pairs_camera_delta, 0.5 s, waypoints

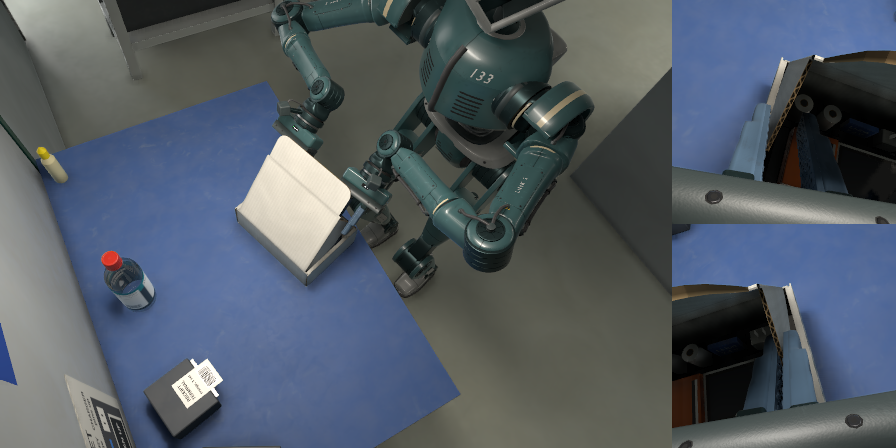R -145 -133 1168, -60 76 25, -68 -65 33, 2. L 11 2 1117, -55 80 24, -79 -59 16, 22. Base. Camera 1136, 9 -46 -89

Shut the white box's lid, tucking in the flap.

R: position x=+0 y=+0 z=+0 rotation rx=-0.1 ry=+0.3 rz=-0.2 grip=-2 | L: position x=+19 y=-25 z=-8 rotation rx=-0.6 ry=+1.9 rz=+1.4 grip=+4 | base forward=+0 left=+0 turn_left=+0.0
